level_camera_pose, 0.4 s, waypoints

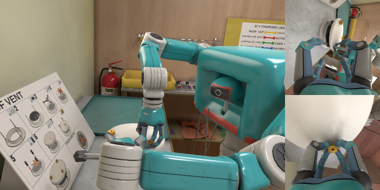R 45 354 642, 0 100 1, 85 0 -53, 17, tips 0 -14 122, 15 0 122, 0 16 123, -15 0 123. L -27 307 493, -1 45 90, -71 -63 31, 69, tips 0 42 123, 41 0 123, 0 -41 123, -42 0 123. Base. Camera 454, 2 29 96, 100 -6 0
R511588410500600501585500447017t500500500i500500500m500500500r500500500 L493577373499545590429437531069t500500500i500500500m500500500r500500500 B500500500

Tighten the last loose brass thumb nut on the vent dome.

R513589403501600500578499438002t500515492i477501486m502476485r523502486
